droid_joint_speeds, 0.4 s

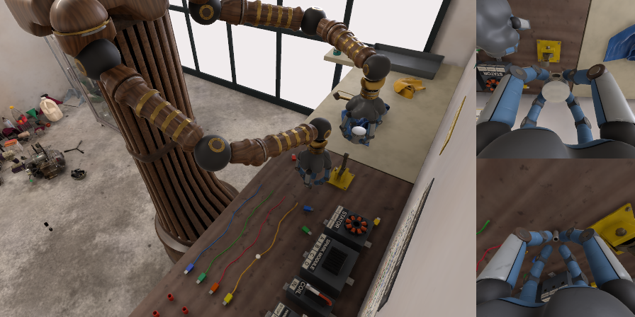R joints 2 62 -91 70 64 -79 63, 652 156 57, 0 0 -100, 99 13 0, 26, tips 0 -23 179, 22 0 179, 0 23 179, -23 0 179. L joints 48 77 -89 88 76 -90 -2, 752 308 247, 0 0 -100, -75 66 0, 46, tips 0 33 178, 32 0 178, 0 -33 178, -34 0 178. Torso joints 486. Base. Camera 945 -613 1016, -47 52 -71, 79 61 -8

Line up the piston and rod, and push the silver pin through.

[-0.04, -0.04, -0.01, -0.09, -0.04, 0.05, -0.04, 0.87, 0.000, 0.000, 0.000, 0.000, 0.000, 0.000, 0.000, 0.000, 0.000, 0.000, 0.000, 0.000, 0.00, 0.00, 0.00, 0.00, 0.00, 0.00, 0.00, 0.84, 0.000, 0.000, 0.000, 0.000, 0.000, 0.000, 0.000, 0.000, 0.000, 0.000, 0.000, 0.000, -0.001, 0.000, 0.000, 0.000]
